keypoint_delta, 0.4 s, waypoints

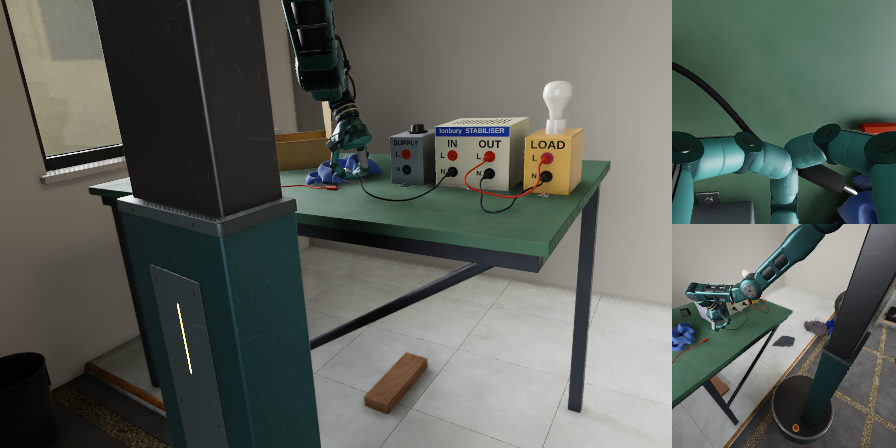R 30 261 1231, 3 98 21, -45 -18 87, 0, tips 0 -4 132, 8 5 138, -8 5 138. Base. Camera 305, -2 30 95, 100 8 0

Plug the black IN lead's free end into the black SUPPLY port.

R524499499506500504513490529t500509493i475485475m525485475 B500500500
